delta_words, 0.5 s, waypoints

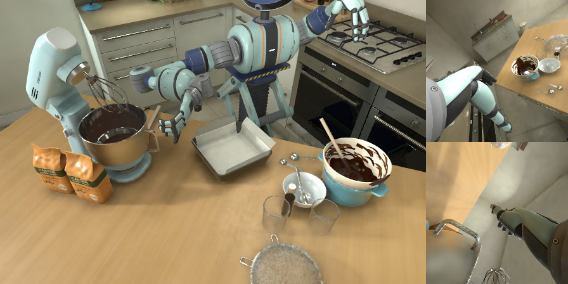R -188 560 719, -94 8 -34, 34 -1 -94, 0, tips 64 95 80, 23 80 105, 4 84 111, -14 79 106. L 405 385 950, 0 100 0, -54 0 84, 96, tips 15 12 123, 21 -106 124, 4 -106 125, -13 -107 122. Camera 780, -2 66 75, 100 3 0

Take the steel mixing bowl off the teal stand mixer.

R left 12 down 13 near 5 tipnear 2 tipleft 5 open 1i500500500m500500500r500500500 L right 0
